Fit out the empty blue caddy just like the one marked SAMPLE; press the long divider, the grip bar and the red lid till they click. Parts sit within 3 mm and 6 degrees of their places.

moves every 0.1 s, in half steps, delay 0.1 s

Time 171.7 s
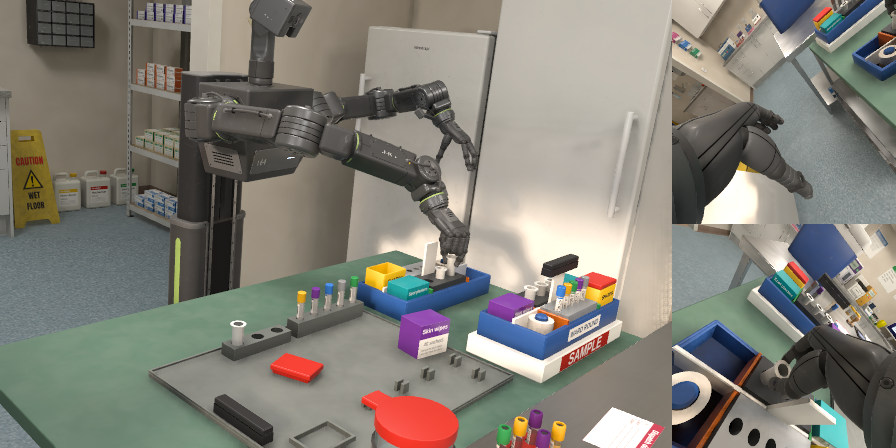C516 R573619616503600497571496430008t513524604i513551606m505538553r492535547l482535543e485555612 L586584725500600500417500556081t513510603i518411604m503410605r489410602l476412586e537555806

R496516501t500503499i500497499
Rt500499500i500501500r500499500
Rt500499500i500501500r500499500
Rt500498500i500502500
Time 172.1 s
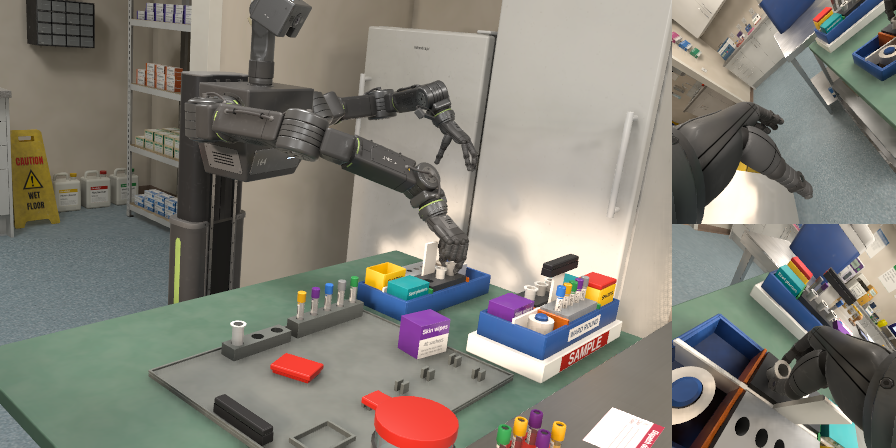C516 R573623617503600497571496430010t513523604i513552606m505538553r492535547l482535543e485556612 L586584725500600500417500556081t513510603i518411604m503410605r489410602l476412586e537555806

Rt500498500i500502500
Rt500495500i500507500m500500501r500500501l500499501
Rt500492500i500510499m500501503r500498502
Rt500495500i500508499m500499505r500499505l500498504
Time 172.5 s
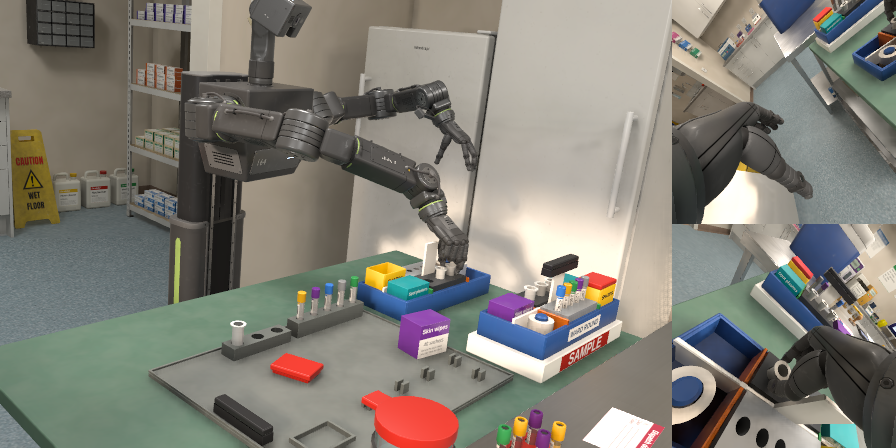C516 R573623617503600497571496430014t513520604i513555606m505538553r492535547l482535543e485556612 L586584725500600500417500556081t513510603i518411604m503410605r489410602l476412586e537555806

Rt500498500m500500505
Ri500501500m500500504r500500503
Rm500499504r500500502l501500501
Rr500500503l501500503
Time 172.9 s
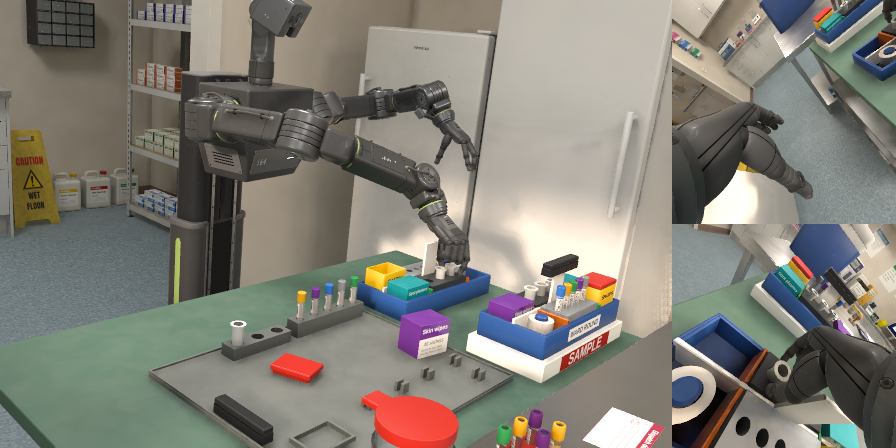C516 R573623617503600497571496430022t513515604i513563605m505538559r492534552l482533547e485556612 L586584725500600500417500556081t513510603i518411604m503410605r489410602l476412586e537555806

R496500499m500499502r500500502
hold
Rr499500501l500500501
hold
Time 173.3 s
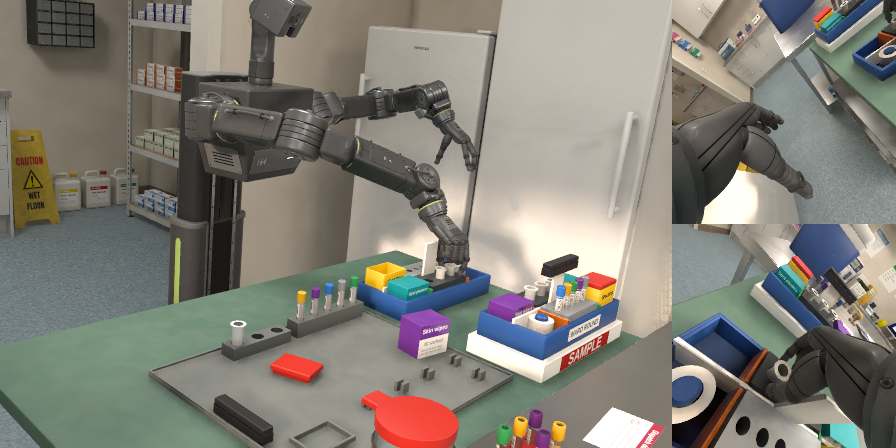C516 R573623617503600497571496430022t513516604i513563605m505536562r492533555l482533550e485556612 L586584725500600500417500556081t513510603i518411604m503410605r489410602l476412586e537555806

R496498499r500500501
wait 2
R496472499t500497500i500503500
R498442499
R498404499t500498500
R493382496e486440494
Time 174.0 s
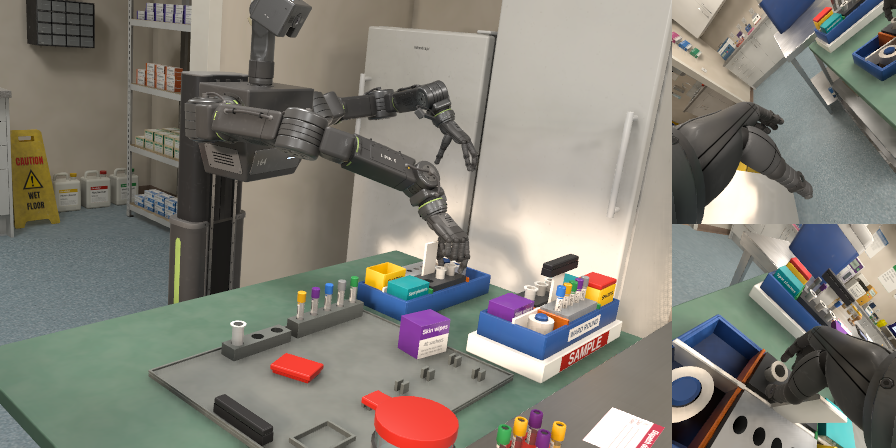C516 R573618616503600497571496430025t513513604i513565605m505536562r492533556l482533550e484553611 L586584725500600500417500556081t513510603i518411604m503410605r489410602l476412586e537555806

R478372484500498500500e470432482
R459378468502496501500e453434468
R433410445502494501500e428450447
R411448424502490501500e408470431
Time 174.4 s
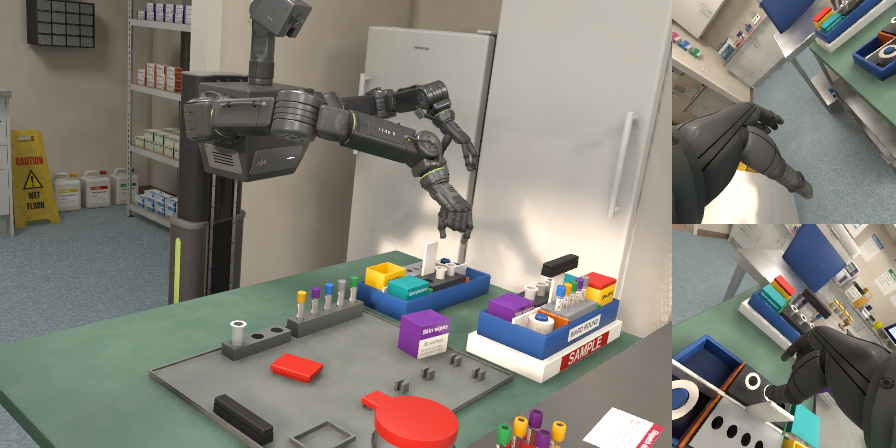C516 R571602615503600497572496430025t513513604i513566605m505536562r492533556l482533550e480545609 L586584725500600500417500556081t513510603i518411604m503410605r489410602l476412586e537555806

R396484410501490502500e394488425
R390506404501488502500e386500428
R388518404501488502500
R388522404501488502500
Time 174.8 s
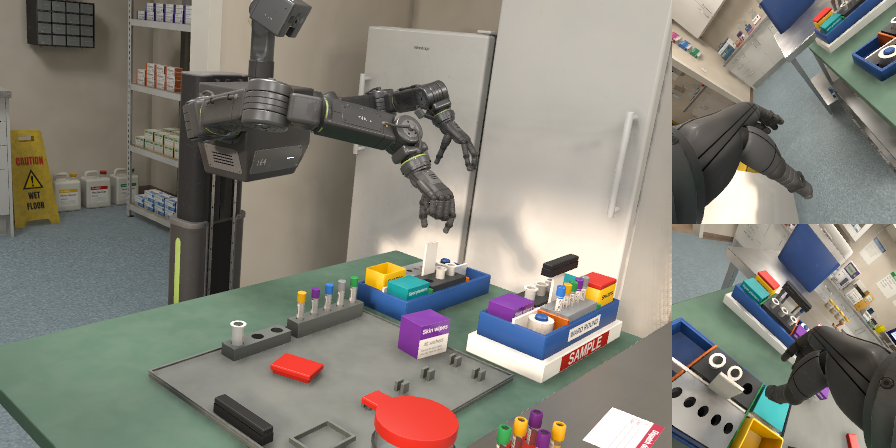C516 R555597600503600498576497435025t513513604i513566605m505536562r492533556l482533550e461542595 L586584725500600500417500556081t513510603i518411604m503410605r489410602l476412586e537555806

R388524404502490501500
R387524402502490501500
R387524402501490502500e380524467
R387524402501490502500e384522476
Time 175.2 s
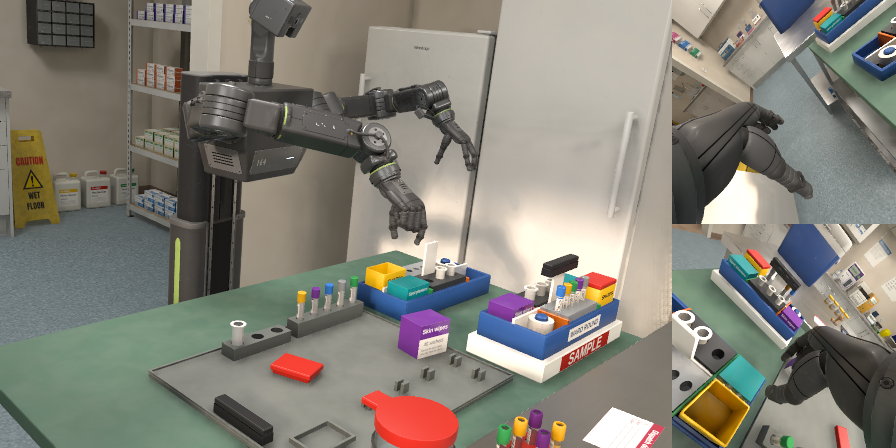C516 R539600586502600499579498439025t513513604i513566605m505536562r492533556l482533550e442546588 L586584725500600500417500556081t513510603i518411604m503410605r489410602l476412586e537555806

R388524404501488502500e387524484
R388524404501488502500e391524491
R388524404501488502500e399524497
R388524404500490500500
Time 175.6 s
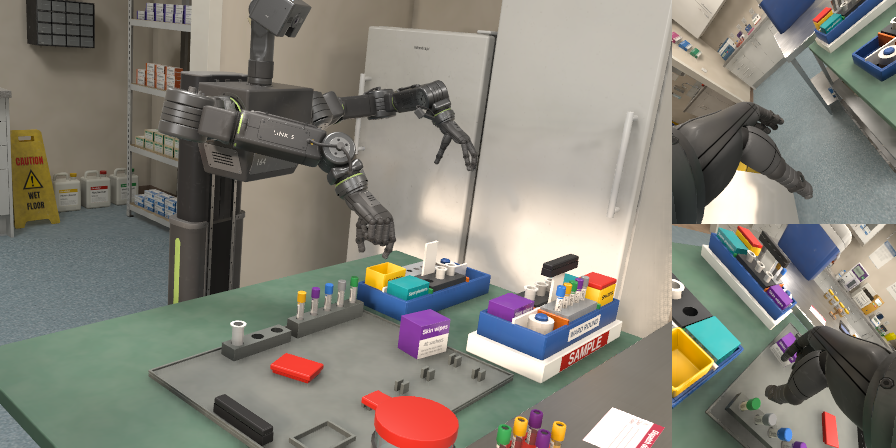C516 R524604572502600499583498444025t513513604i513566605m505536562r492533556l482533550e429548585 L586584725500600500417500556081t513510603i518411604m503410605r489410602l476412586e537555806

R390524404500490500500
R388524404500490500500
R388524404501490502500
R388524404501488502500
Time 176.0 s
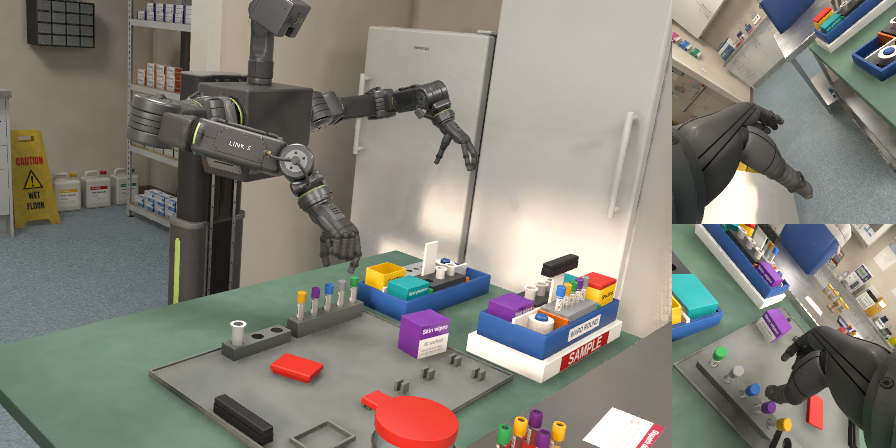C516 R505608556501600500586499449025t513513604i513566605m505536562r492533556l482533550e411554586 L586584725500600500417500556081t513510603i518411604m503410605r489410602l476412586e537555806

R390522404501488502500
R390522404501488502500
R390522406499490502500
R393522409498490501500
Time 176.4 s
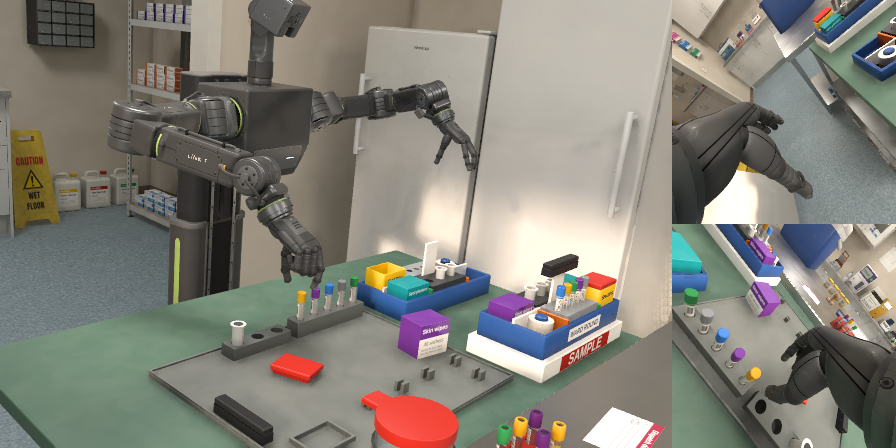C516 R489612541500600501589500454025t513513604i513566605m505536562r492533556l482533550e404557588 L586584725500600500417500556081t513510603i518411604m503410605r489410602l476412586e537555806

R402520417498490501500
R413516426498490501500
R430514440
R444510452498494501500
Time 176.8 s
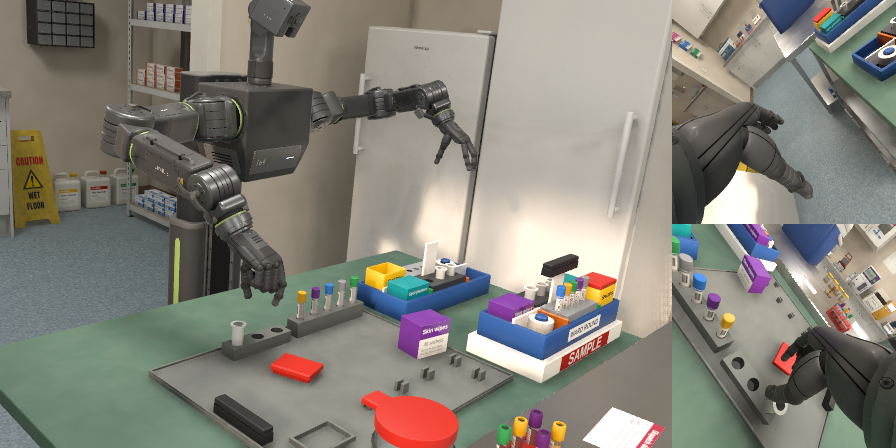C516 R476615529500600501591500458025t513513604i513566605m505536562r492533556l482533550e402559589 L586584725500600500417500556081t513510603i518411604m503410605r489410602l476412586e537555806

R464506471
R481502485
hold
hold
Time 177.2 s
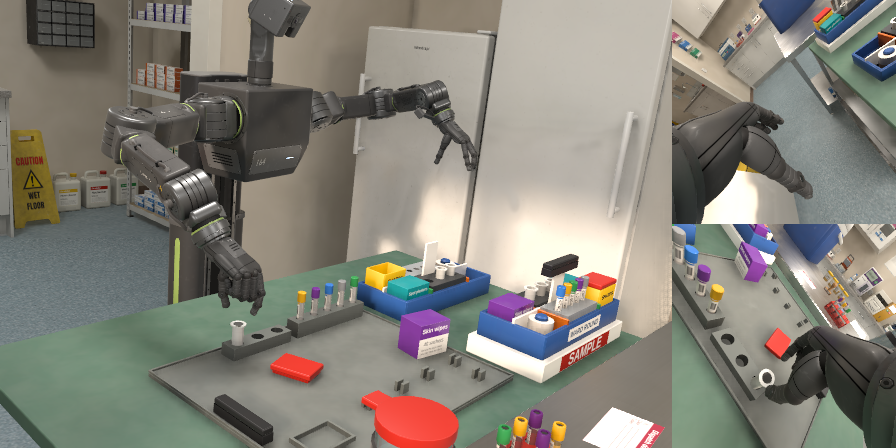C516 R469616522500600500592500461025t513513604i513566605m505536562r492533556l482533550e403560588 L586584725500600500417500556081t513510603i518411604m503410605r489410602l476412586e537555806

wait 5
R499498504
hold
hold
hold
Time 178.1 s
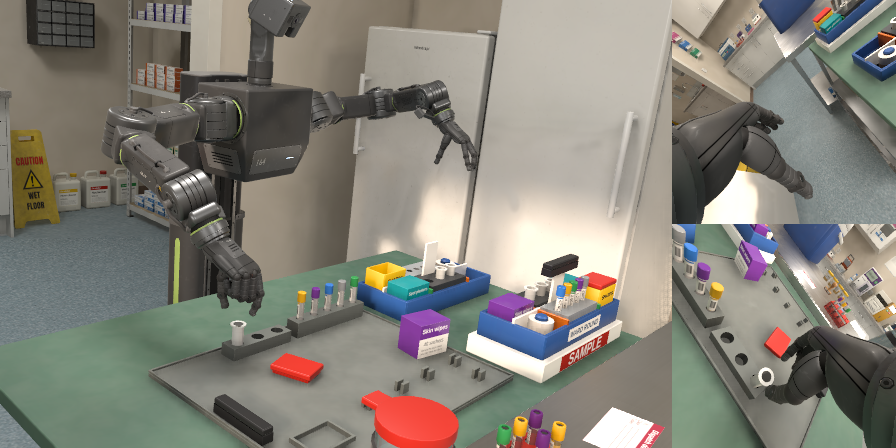C516 R469616523500600500592500461025t513513604i513566605m505536562r492533556l482533550e403560588 L586584725500600500417500556081t513510603i518411604m503410605r489410602l476412586e537555806

R501516502e507498496
R501534502e511502495
R501546504e513504494
R499548502t500503500i500497500
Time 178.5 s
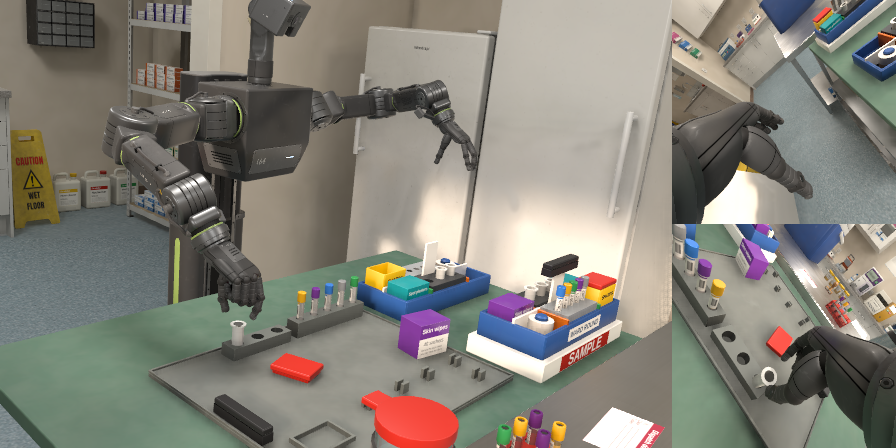C516 R469619523500600500592500461025t513513604i513566605m505536562r492533556l482533550e403560588 L586584725500600500417500556081t513510603i518411604m503410605r489410602l476412586e537555806

R499540502t500505500i500495500
R499532502t500505500
Rt500504500i500495500
Rt500504500i500496500
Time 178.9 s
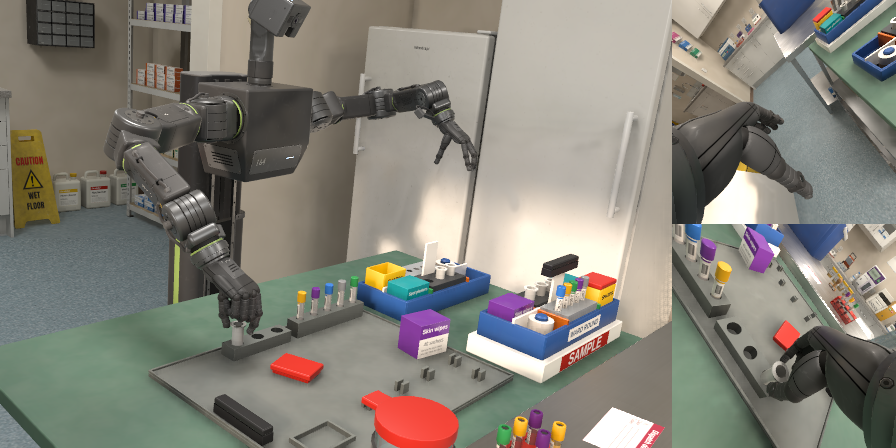C516 R469626523500600500592500461019t513518604i513561605m505536562r492533556l482533550e405561588 L586584725500600500417500556081t513510603i518411604m503410605r489410602l476412586e537555806

Rt500504500i500496500
Rt500504500i500496500
Rt500504500i500496500
Rt500504500i500496500
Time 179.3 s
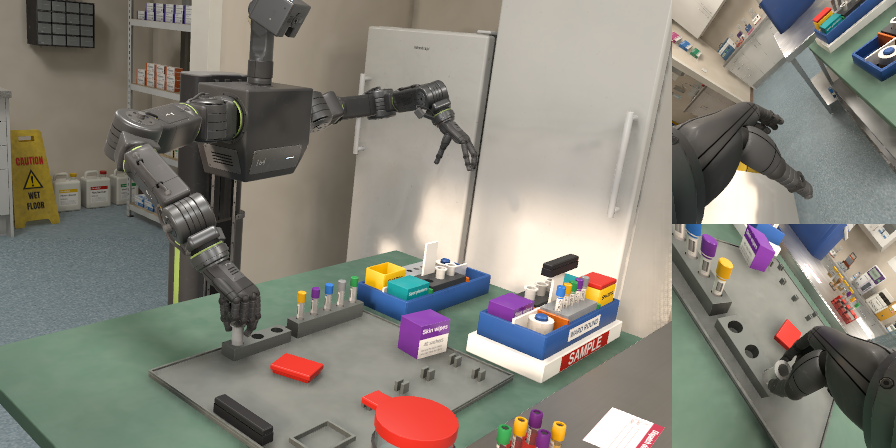C516 R469626523500600500592500461011t513523604i513556605m505536562r492533556l482533550e405561588 L586584725500600500417500556081t513510603i518411604m503410605r489410602l476412586e537555806

Rt500504500i500495500
Rt500504500i500495500
Rt500503499i500497499
Rt500507498i501493498m500500499r500500498l500500499
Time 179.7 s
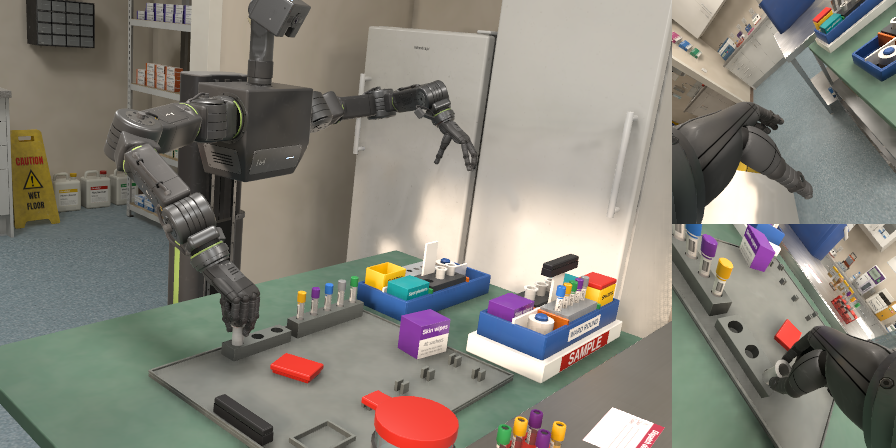C516 R469626523500600500592500461008t513524605i513553606m505536562r492533556l482533550e405561588 L586584725500600500417500556081t513510603i518411604m503410605r489410602l476412586e537555806

Rt501512496i502489496m500500497l500500498
Rr500500497l501500498
Rt501512497i502488496m500500497l501500498
Rm500500497r500500498l501500498
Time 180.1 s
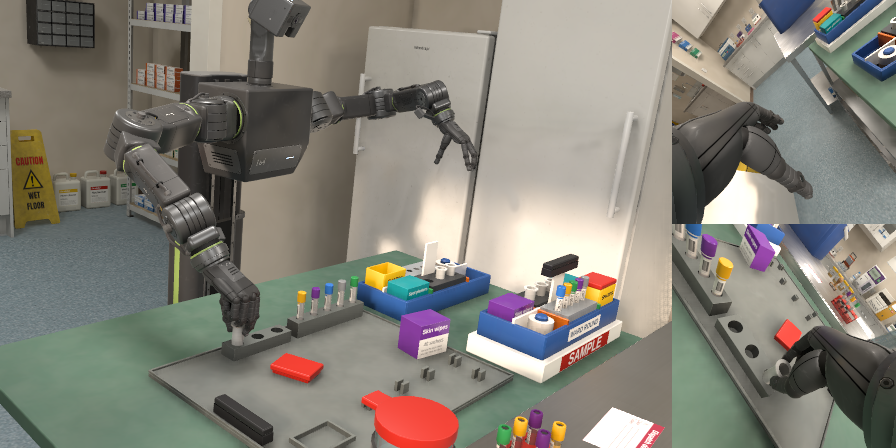C516 R469627523500600500592500461006t513526604i513553605m505537559r492533553l483533548e405561588 L586584725500600500417500556081t513510603i518411604m503410605r489410602l476412586e537555806

R498494501r500500498l500500498
R498472501m500500497r500500498l500500498
R499442502
R504406507m500500498r500500498l500500498
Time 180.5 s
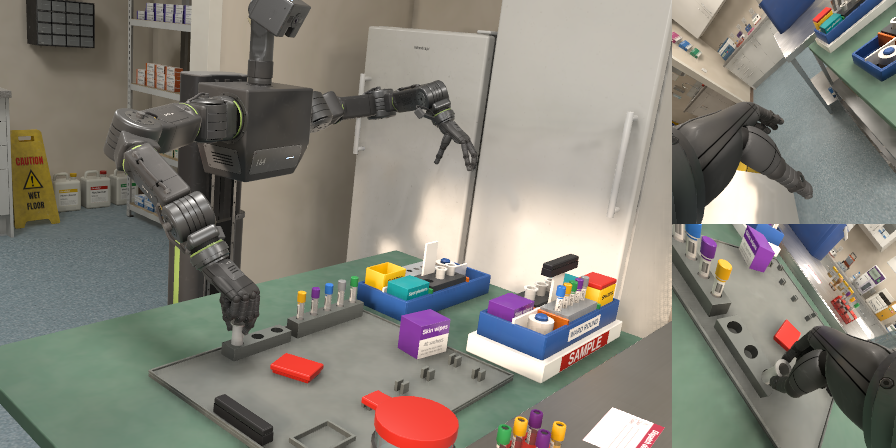C516 R469625523500600500592500461006t513526604i513553605m506537556r492533551l483533546e405561588 L586584725500600500417500556081t513510603i518411604m503410605r489410602l476412586e537555806

R513384515
R533382532502498499500m500501498r500501498l500501499
R557398552502496499500
R583428573500494500500
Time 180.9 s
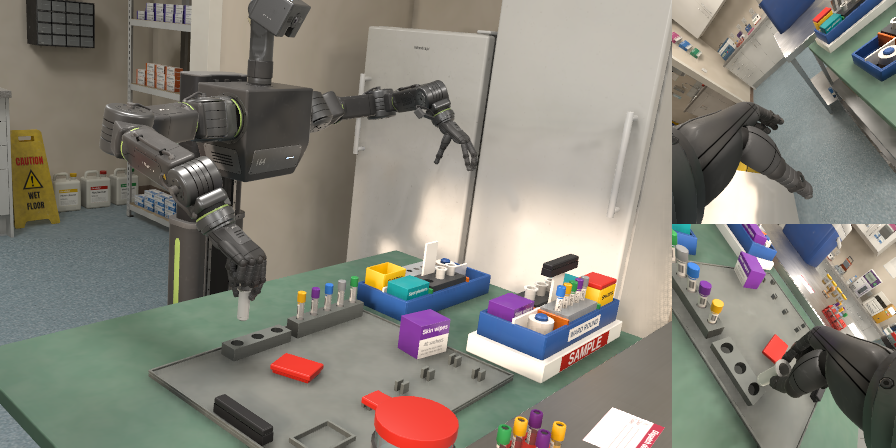C516 R472609525500600500592500461007t513526604i513553605m506537554r492534549l482533544e402558589 L586584725500600500417500556081t513510603i518411604m503410605r489410602l476412586e537555806

R597460588499492498500e512482498
R606482598499492498500r499501499l500501499
R610494601499492498500
R610500601499492498500
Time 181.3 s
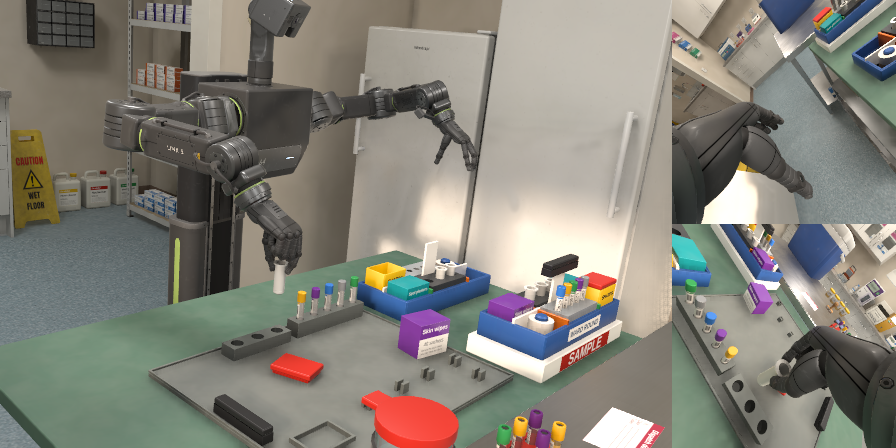C516 R486602538500600500594500465007t513526604i513553605m506538553r492535548l482534543e403555588 L586584725500600500417500556081t513510603i518411604m503410605r489410602l476412586e537555806

R611502600499492498500
R612504602501492498500
R612504602501492498500e567480488
R612502602501490498500e576478490
